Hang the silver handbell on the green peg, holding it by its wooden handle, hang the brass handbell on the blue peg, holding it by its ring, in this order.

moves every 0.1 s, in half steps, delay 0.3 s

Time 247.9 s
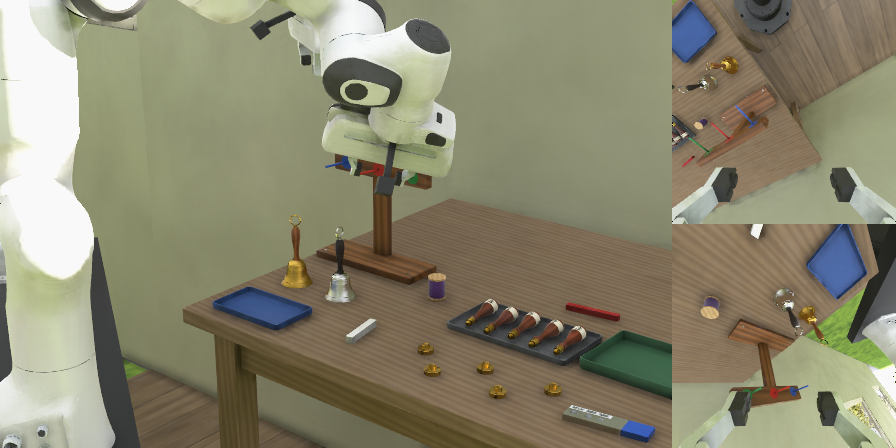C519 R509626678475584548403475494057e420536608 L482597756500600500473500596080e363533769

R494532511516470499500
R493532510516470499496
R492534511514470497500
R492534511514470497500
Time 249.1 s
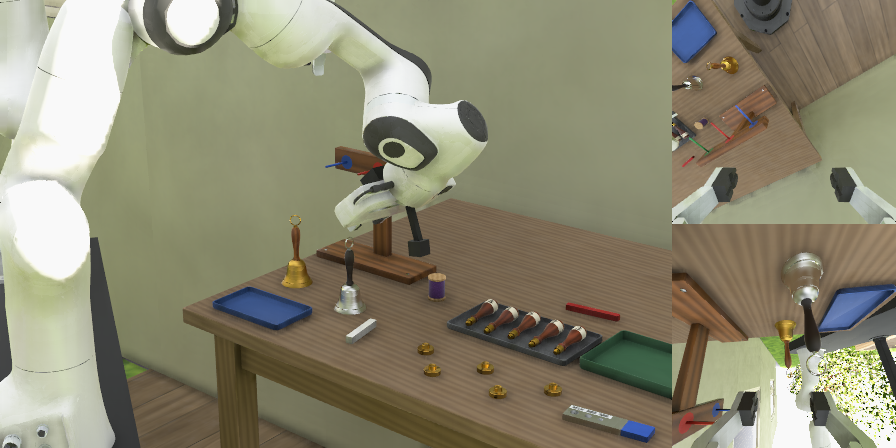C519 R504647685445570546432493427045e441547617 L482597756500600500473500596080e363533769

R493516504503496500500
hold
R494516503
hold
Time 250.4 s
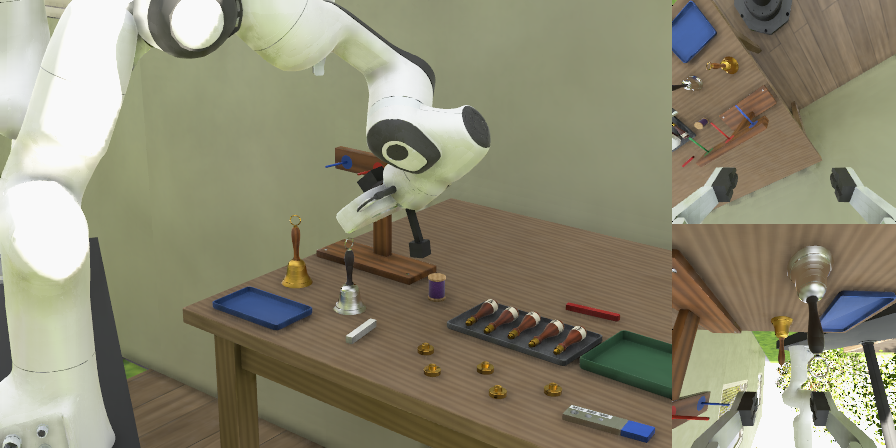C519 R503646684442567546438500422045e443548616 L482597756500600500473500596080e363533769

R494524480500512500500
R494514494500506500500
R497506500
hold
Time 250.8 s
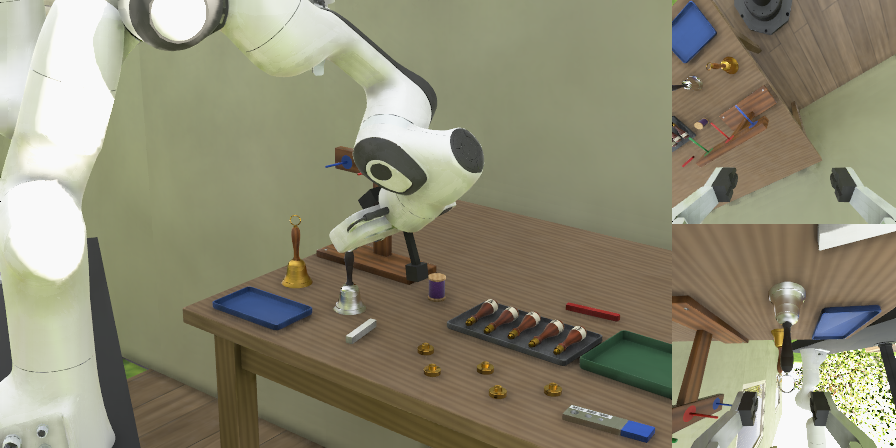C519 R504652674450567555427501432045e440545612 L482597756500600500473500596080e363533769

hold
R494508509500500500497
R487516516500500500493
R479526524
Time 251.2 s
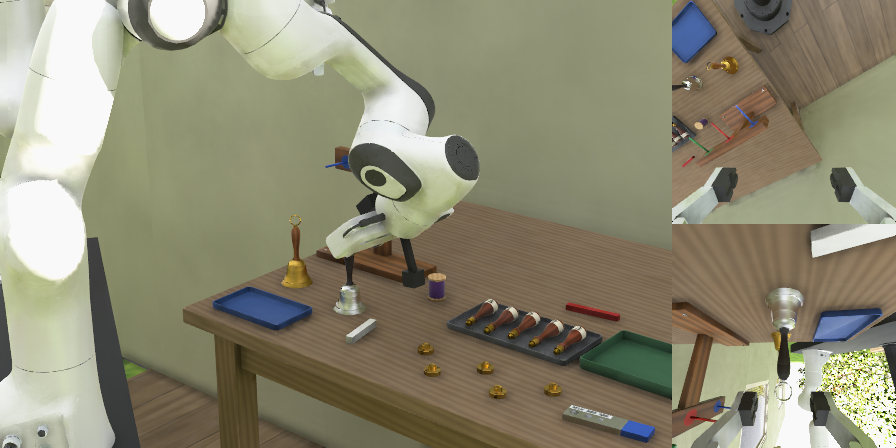C519 R503653673451567556425501433045e439545612 L482597756500600500473500596080e363533769

R476530527497498500491
R479526521
R489514511
R497504503
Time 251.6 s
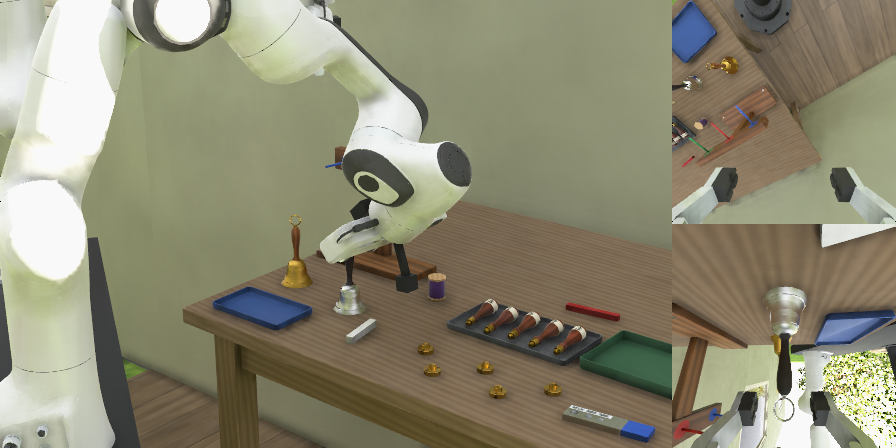C519 R500657677451567556426501433042e440545613 L482597756500600500473500596080e363533769

L500500500
R500500500500500500464
R500500500
hold
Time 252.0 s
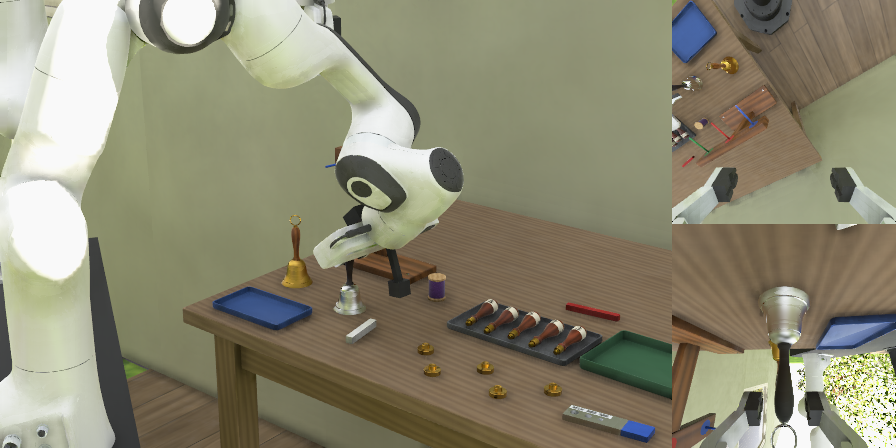C519 R498660680450567555426500433036e441546615 L482597756500600500473500596080e363533769

hold
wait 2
R500494500500506500500
R500488500500514500500
R501478501500522500500
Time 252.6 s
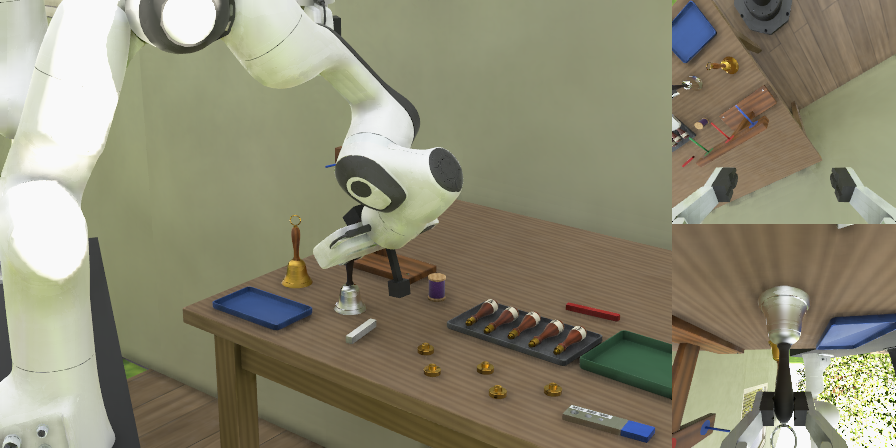C519 R498660680450567555426500433015e441546615 L482597756500600500473500596080e363533769

R504470504500530500500
R507468507500534500500
R507472510500536500500
R509476514500536500500
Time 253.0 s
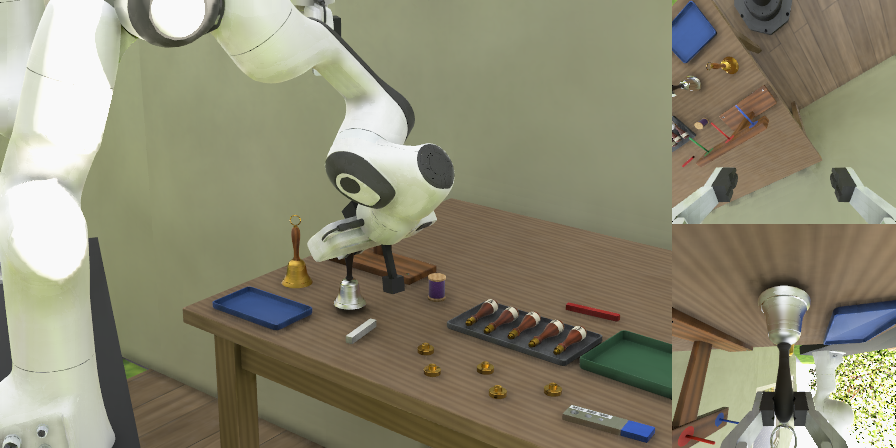C519 R498657680458567561418500443015e437544614 L482597756500600500473500596080e363533769

R511478517500536500500
R514482523500536500500
R514484525499536499500
R516488527499536499500
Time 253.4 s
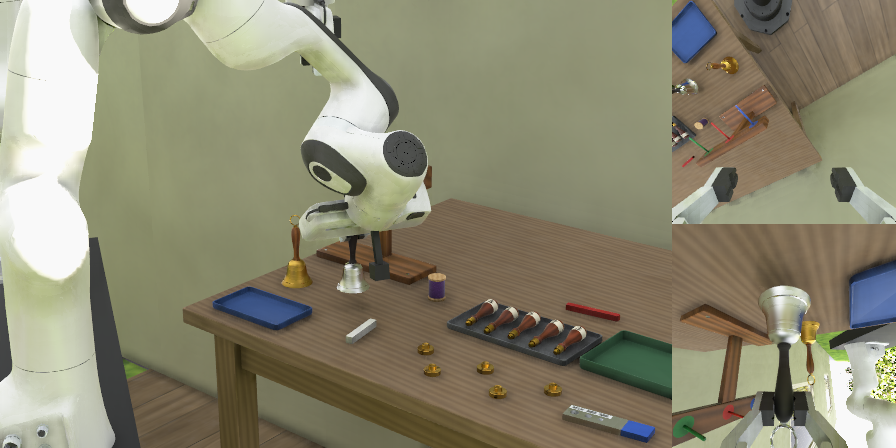C519 R500651683476567570405500468015e430540612 L482597756500600500473500596080e363533769

R519488530500536500500
R519492530500536500500
R519490530499536499500
R519490530501536499500
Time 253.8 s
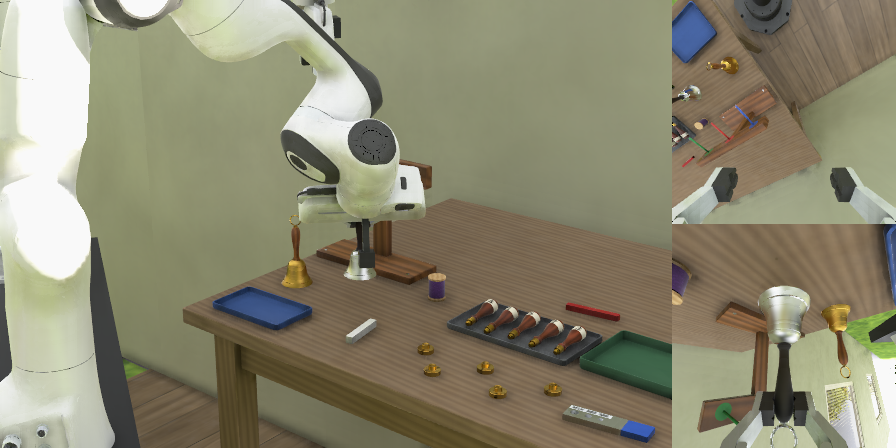C519 R503648687494567574400500492015e425538613 L482597756500600500473500596080e363533769

R520492531501536499500
R519492530500536500500
R519490530500536500500
R519492530499536499500
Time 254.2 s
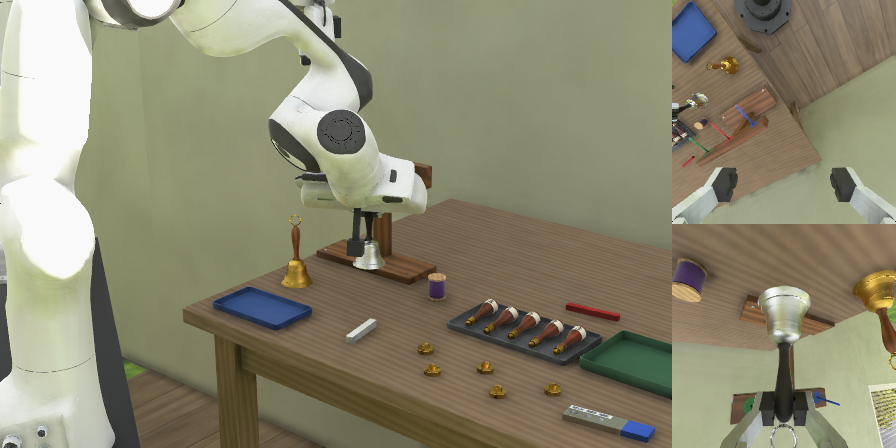C519 R507645694515567573402500520015e424538616 L482597756500600500473500596080e363533769

R521494530499536499500
R520496528500532500500
R517496523501528501500
R510500516501520501500
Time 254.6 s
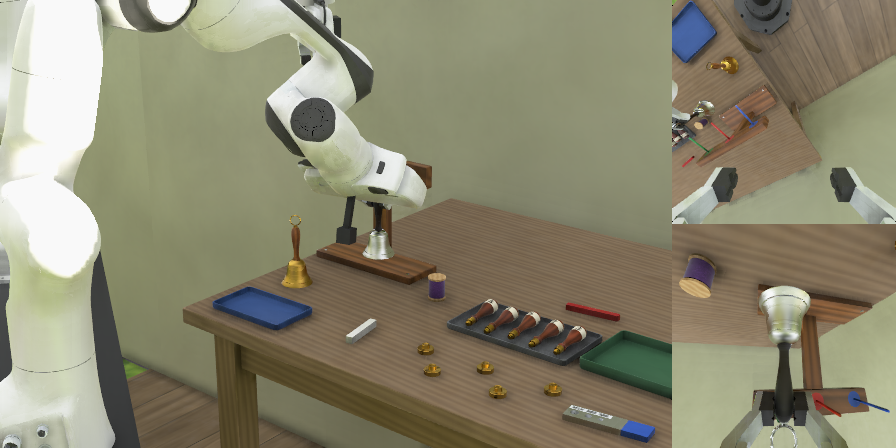C519 R512643701537567564413500550015e426541621 L482597756500600500473500596080e363533769

R504500510500510500500
R503500503
hold
hold
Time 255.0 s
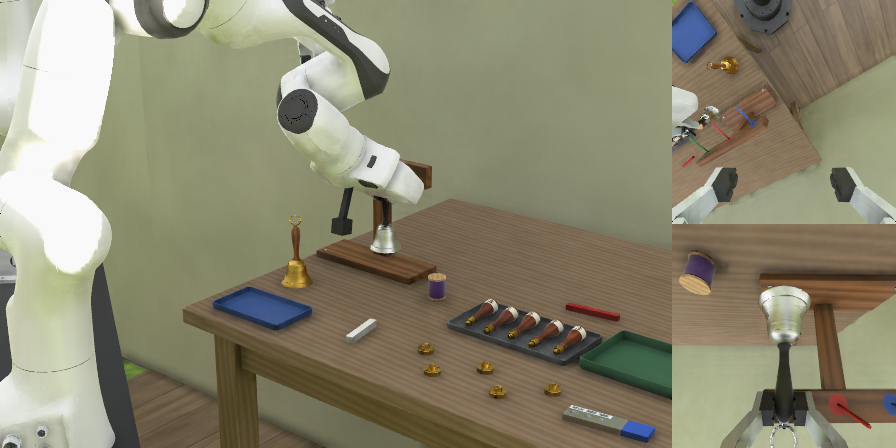C519 R515643705548567556424500565015e429544628 L482597756500600500473500596080e363533769

hold
R504500507
R510502513
R514504517500502500500
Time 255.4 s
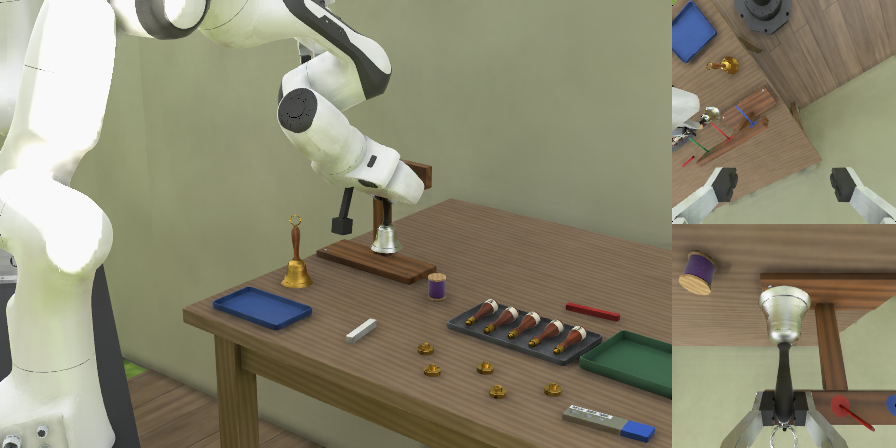C519 R515643705549567556425500566015e429545628 L482597756500600500473500596080e363533769

R518502518
R517502520
R516504515
R510504510
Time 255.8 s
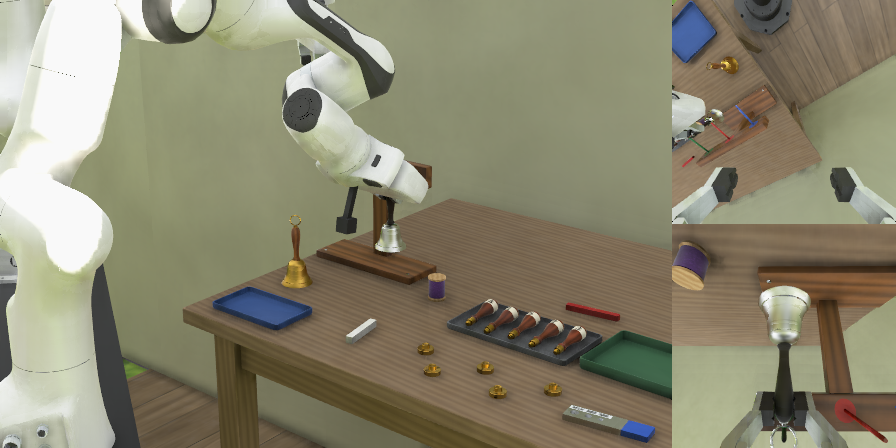C519 R517643707549567555425500566015e431546630 L482597756500600500473500596080e363533769

R504506504
hold
hold
hold
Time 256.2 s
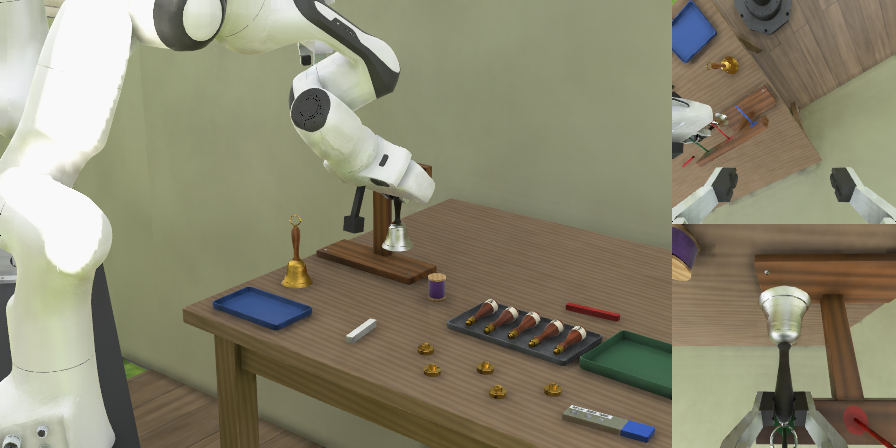C519 R520644711549567555425500566015e434549632 L482597756500600500473500596080e363533769

R499500501500500500529
R499502501
hold
hold
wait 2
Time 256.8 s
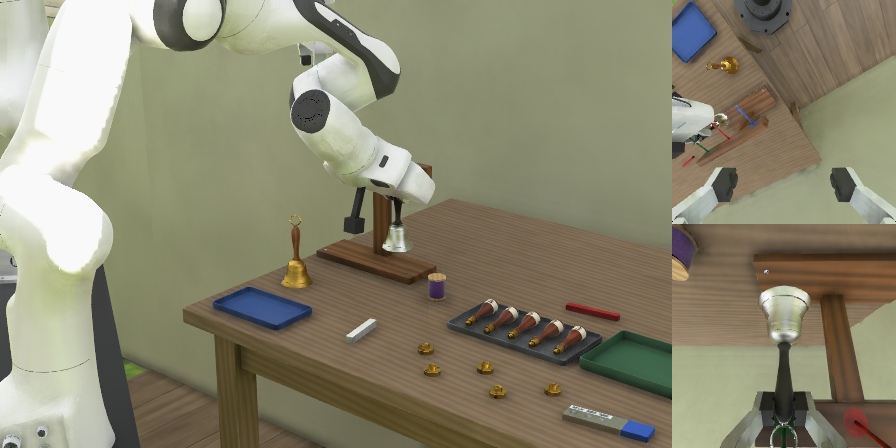C519 R520645711549567555425500566015e433549633 L482597756500600500473500596080e363533769

hold
hold
R493494493 L496500510
R484486482 L489500523
R469472469499498501500 L478498543
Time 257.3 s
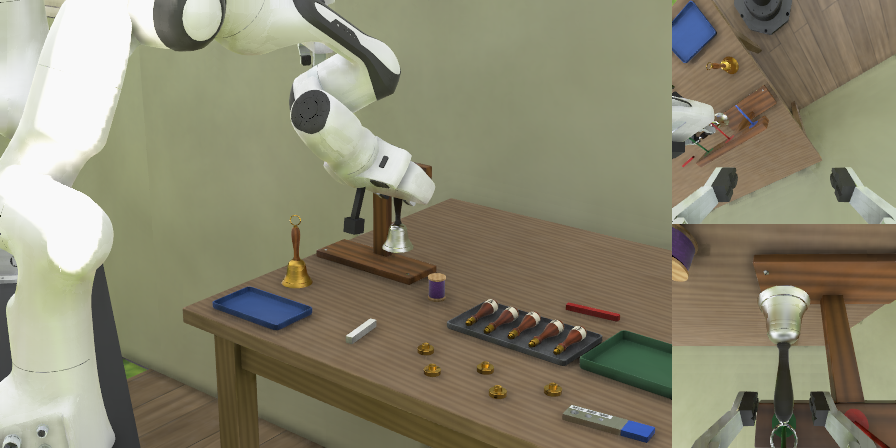C519 R520645711549567555425500566044e433549633 L482597756500600500473500596080e363533769

R455470463496496501500 L469498557
R448478471494490503500 L466500560
R443492486492486506500 L471500558
R448498490489484506500 L476500552
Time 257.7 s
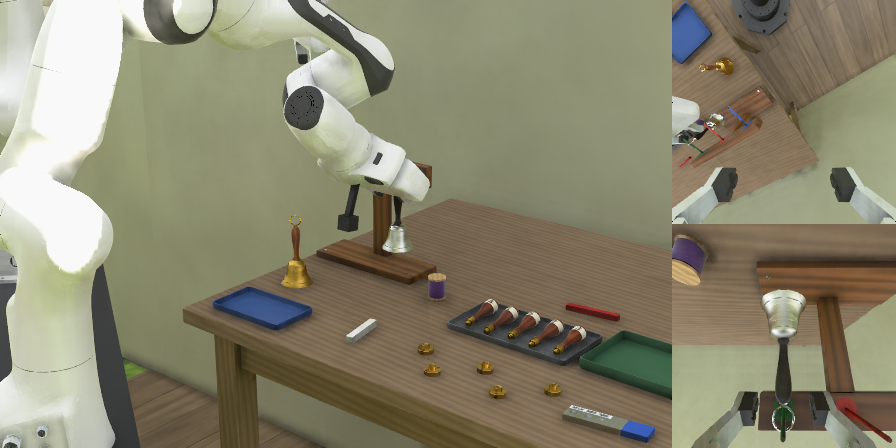C519 R517642707549568555425500566044e430546629 L480597761500600500473500596080e360532769

R449494495487482504500 L478500545
R449496497487482504500 L480500537
R449498500490484504500 L482500533
R446498500490482504500 L485500530
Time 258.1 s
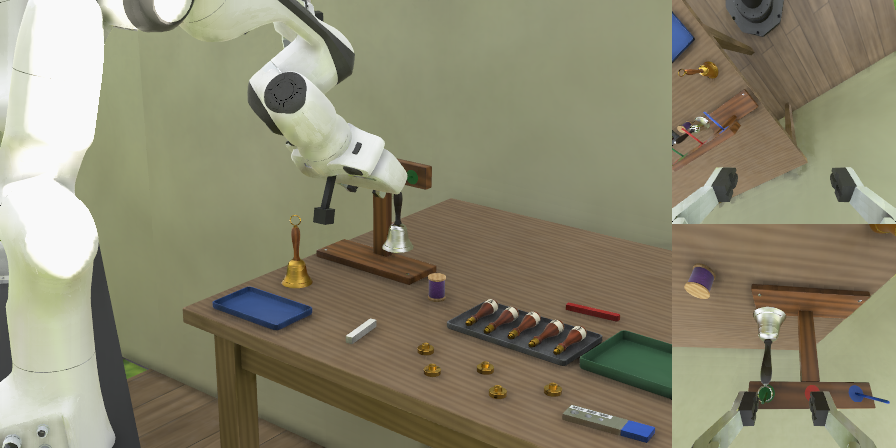C519 R505639703541572556419501559044e424540621 L474597774500600500473500596080e354532771

R435498497486478506500 L489500523
R425502496483474509500 L493500513
R425508499480472509500 L496498507
R436514502480472509500
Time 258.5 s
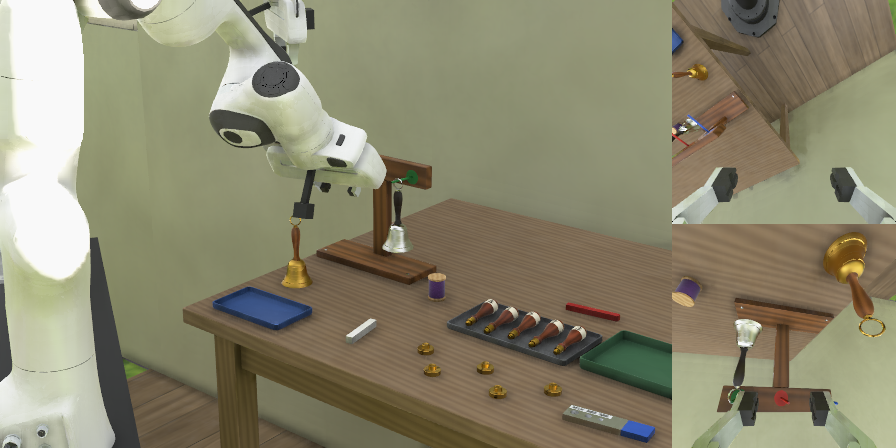C519 R495638703532578554413502549044e415536617 L470597781500600500473500596080e350532771

R455522506484476507500
R475522509490482507500
R490518507494488506500 L501502501
R500508506
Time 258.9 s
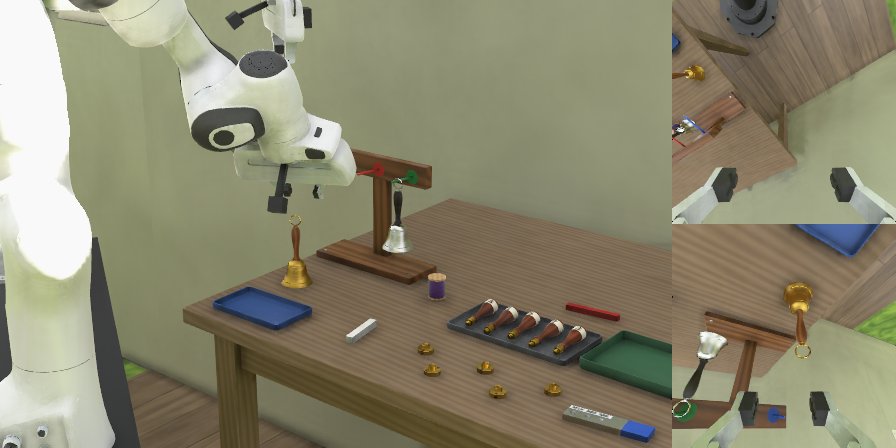C519 R478640702515587547404502528044e406534613 L468597784500600500473500596080e349532771

L500500500
R500500500500500500500
hold
hold
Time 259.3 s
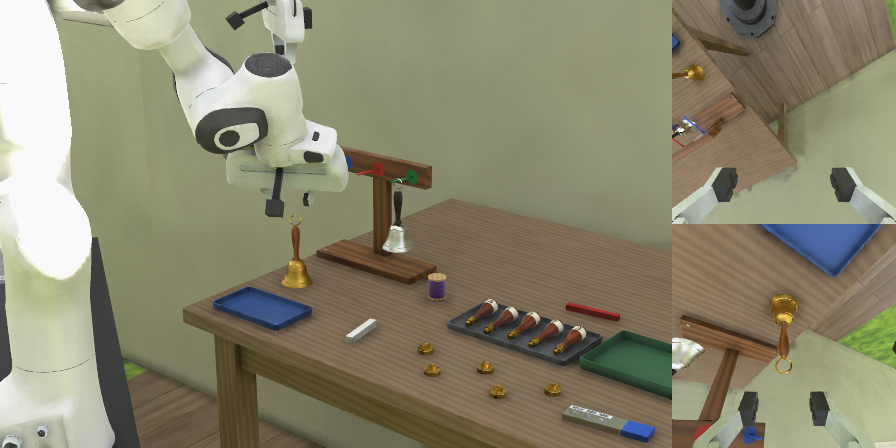C519 R475644704508590543402500519044e408534614 L469597784500600500473500596080e350532771

R503512506500500500497
R503526511500500500494
R503544520
R503550525
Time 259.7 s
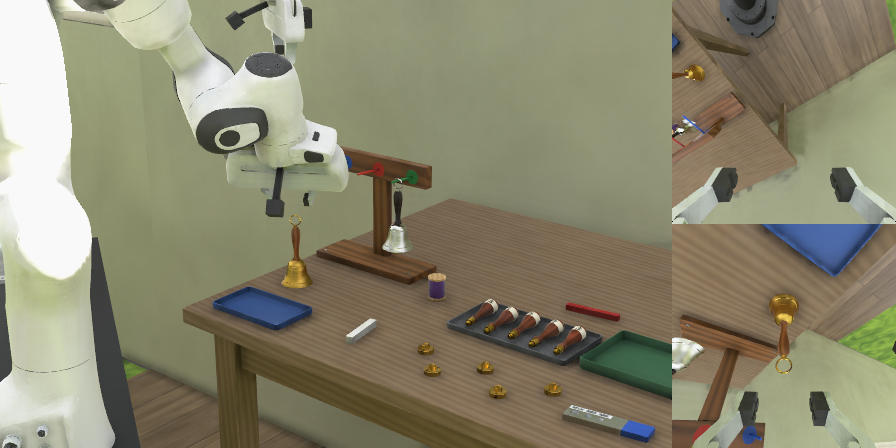C519 R475644704508590543402500518044e408534614 L469597784500600500473500596080e350532771

R503540520
R503522511
R501508504
hold
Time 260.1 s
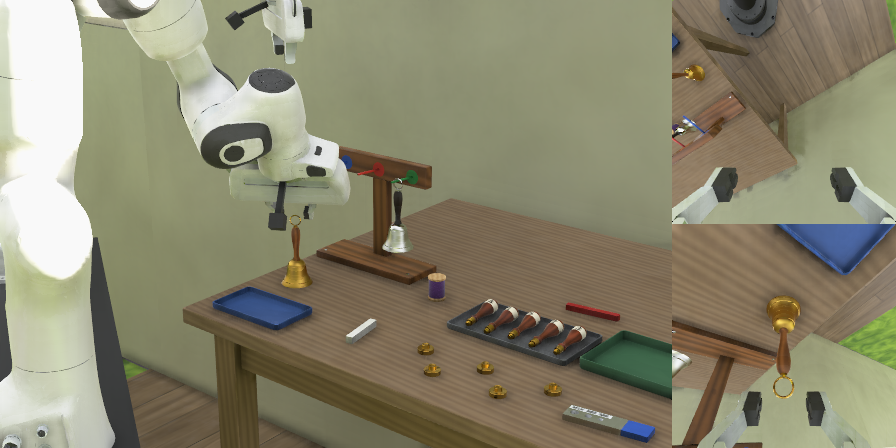C519 R475652708508590543402500518038e417537618 L469597784500600500473500596080e350532771

R500500500500500500497
R500500500500500500462
hold
hold
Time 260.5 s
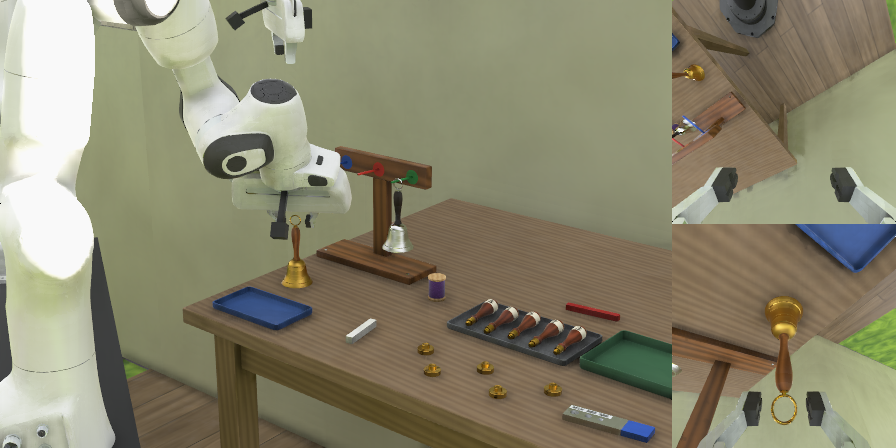C519 R476655709508590543402500518038e420538620 L469597784500600500473500596080e350532771

hold
hold
hold
R500490500500504500500
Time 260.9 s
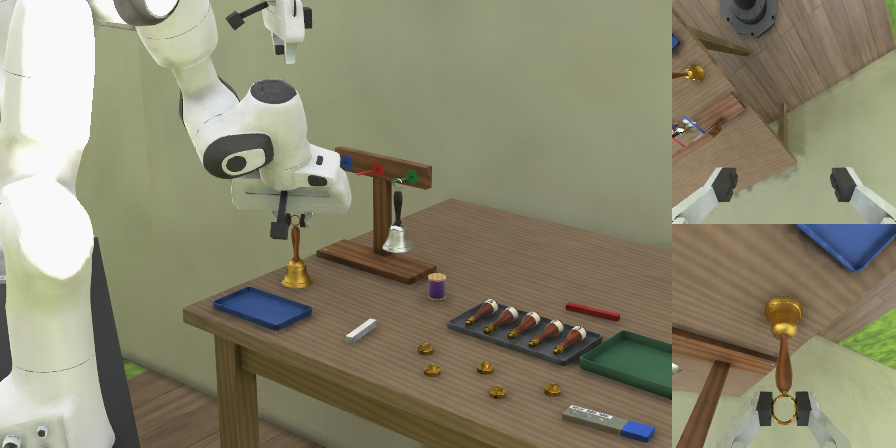C519 R476655709508590543402500518019e420538620 L469597784500600500473500596080e350532771

R501478501500510500500
R504460507501518499500
R509448517500526500500
R516448532500532500500
R524458549500534500500
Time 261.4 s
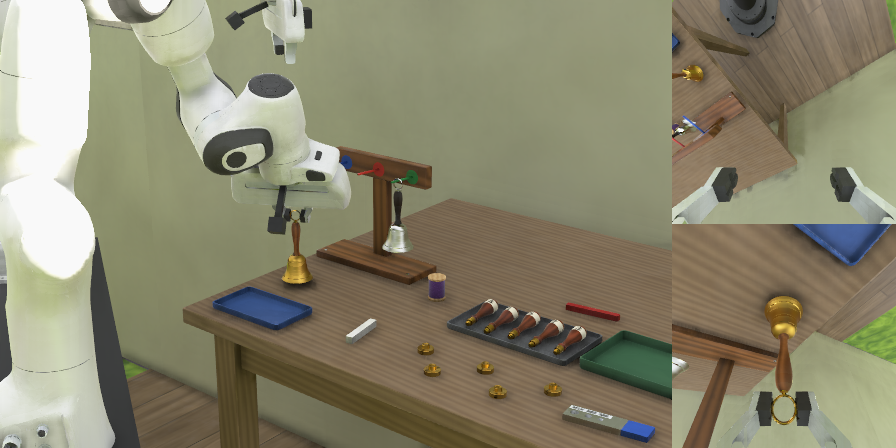C519 R476652709510590543403500524019e419538620 L469597784500600500473500596080e350532771

R531466562501534499500
R533472566501534499500
R529480559503528500500
R524488547503522500500
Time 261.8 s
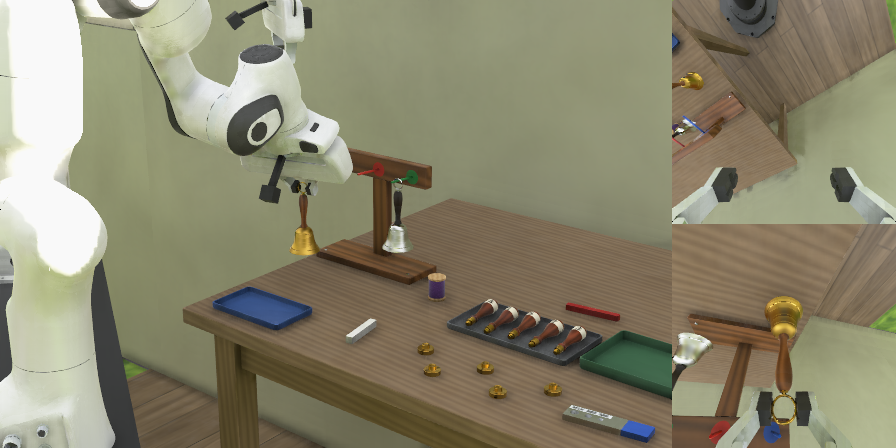C519 R479643716519590539410500544019e415537619 L469597784500600500473500596080e350532771

R516494527501514499500
R507498513500506500500
R503500506501502501500
hold
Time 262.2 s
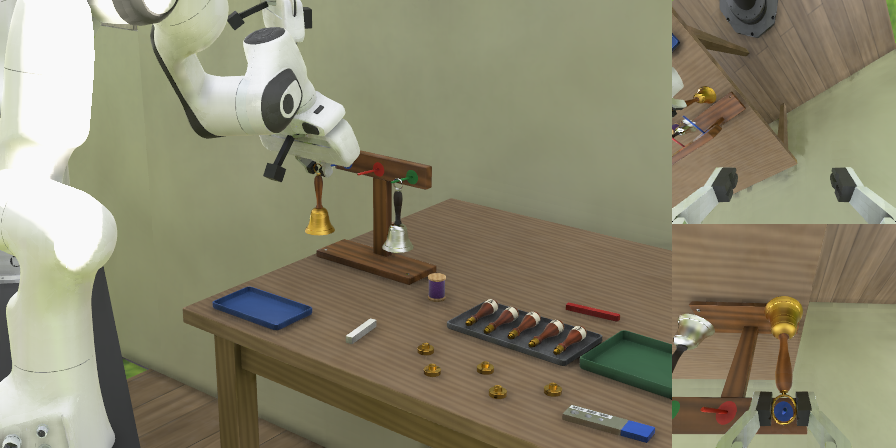C519 R486638729528590533423500564019e420540625 L469597784500600500473500596080e350532771

R500500500
hold
R501500501
R506502508
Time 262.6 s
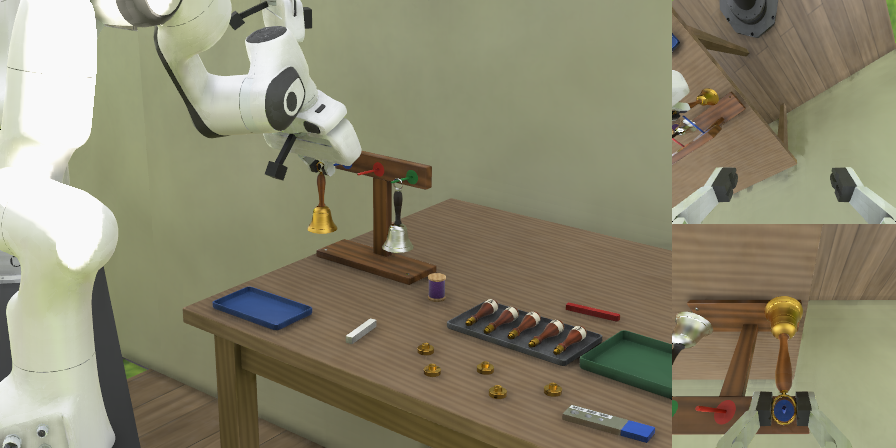C519 R487638730529590533425500566019e420541627 L469597784500600500473500596080e350532771

R511504514500502500500
R517504520
R518504521
R518502521
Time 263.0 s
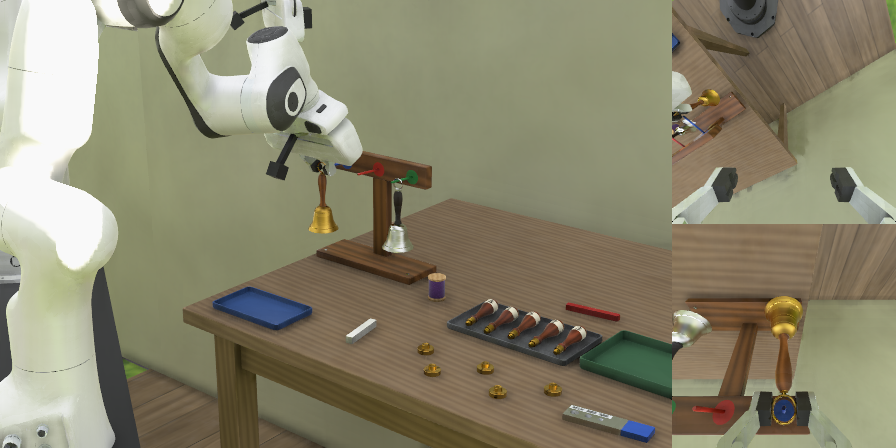C519 R488638731529590533425500566019e421541627 L469597784500600500473500596080e350532771

R517504520
R514504514
R507508507
hold
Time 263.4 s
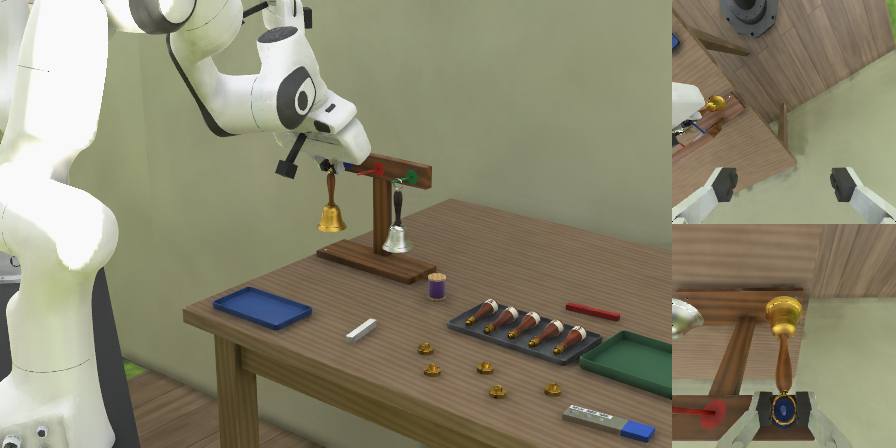C519 R492639736529590533425500566019e424544631 L469597784500600500473500596080e350532771

hold
hold
R500502500500500500525
hold
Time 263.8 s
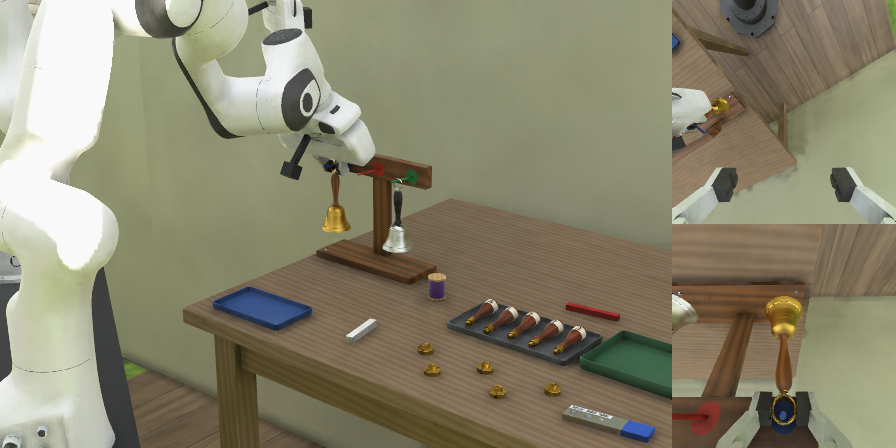C519 R493640737529590533425500566019e426545633 L469597784500600500473500596080e350532771

hold
hold
hold
hold
hold
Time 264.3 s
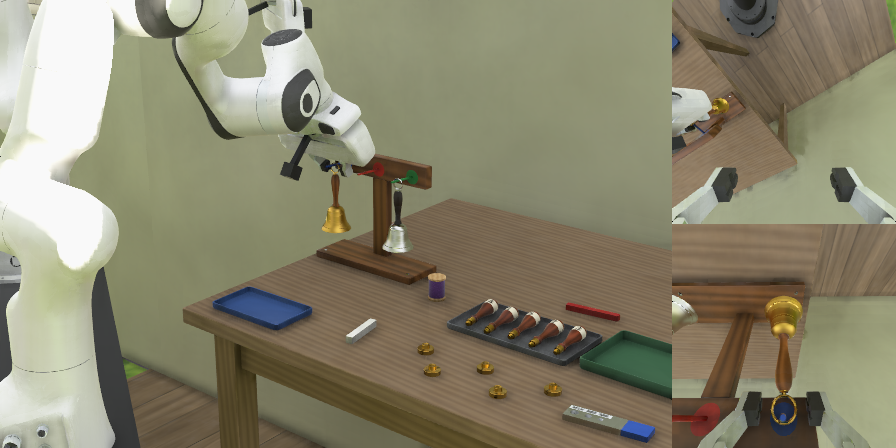C519 R493640737529590533425500566044e426545633 L469597784500600500473500596080e350532771

hold
R493494493
R484486482
R473472468
R462462456500500500519
R454450449
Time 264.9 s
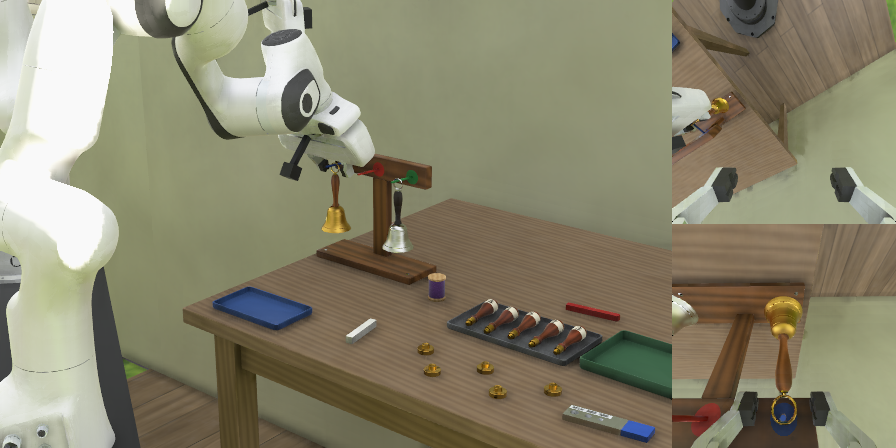C519 R493640737529590533425500566044e425545632 L469597784500600500473500596080e350532771

R452444446499500501532
R456446451
R464456459497500500528
R477472475
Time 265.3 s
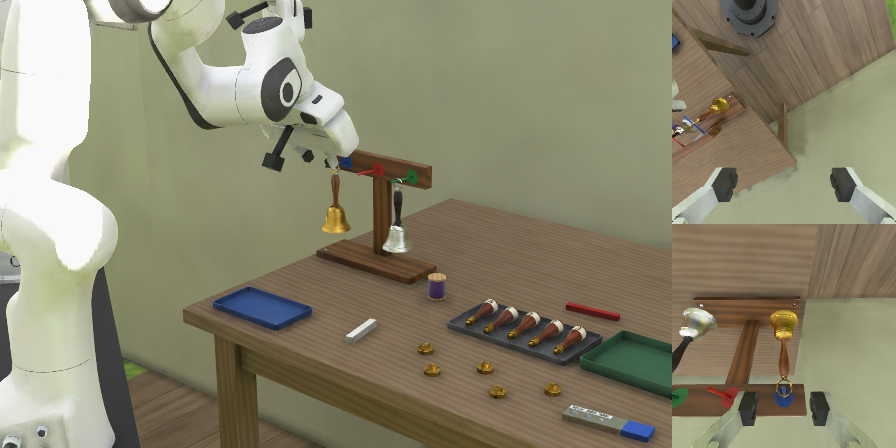C519 R485632728529589534425500566044e417538623 L469597784500600500473500596080e350532771

R487484487
hold
hold
R500500500
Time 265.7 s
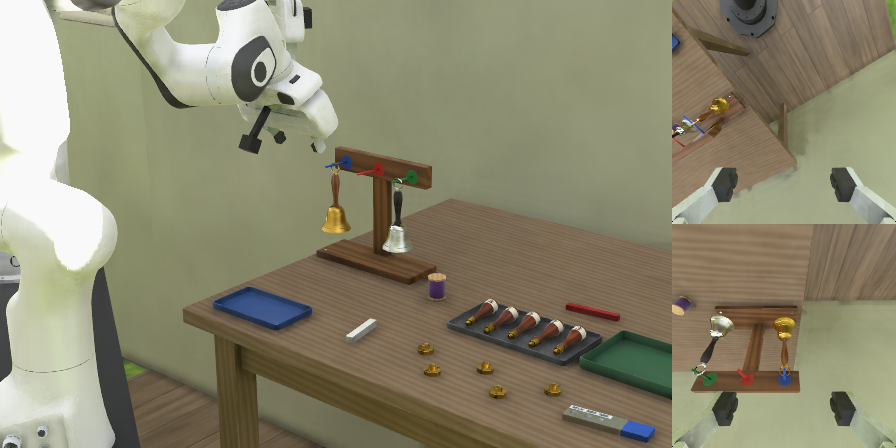C519 R477623719530590533425500566079e406533612 L469597784500600500473500596080e350532771

hold
hold
hold
hold
